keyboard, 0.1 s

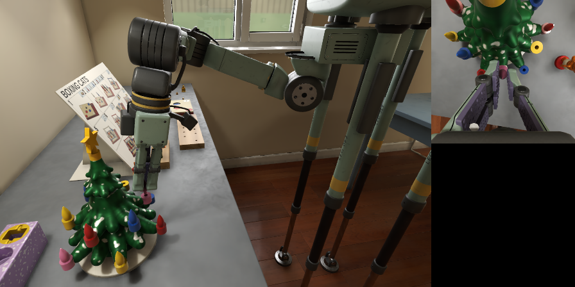R -138 278 363, -19 98 -7, -37 -1 93, 11. Base. Camera 422, 0 48 88, 100 -1 0

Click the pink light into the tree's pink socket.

> f3 x10
